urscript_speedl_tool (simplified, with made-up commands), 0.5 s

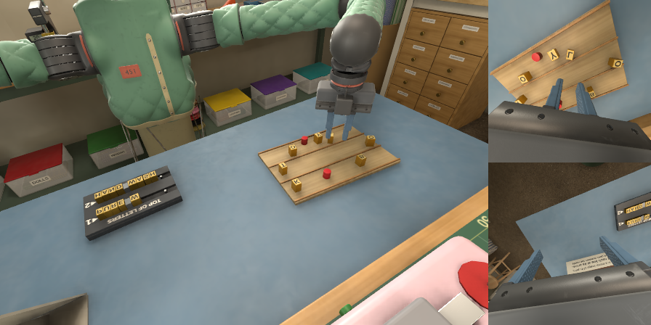R -590 168 296, 0 100 0, 93 0 36, 110. L 190 370 501, 0 100 1, 95 0 -30, 26. Camera 442, -6 66 75, 100 8 0

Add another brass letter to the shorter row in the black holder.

right: speedl(in_tool([0.000, 0.001, 0.000, 0.00, 0.00, 0.00]), a=5)
right: rq_move(0)
left: speedl(in_tool([0.106, 0.157, 0.024, 0.00, 0.01, -0.31]), a=5)
left: rq_move(194)
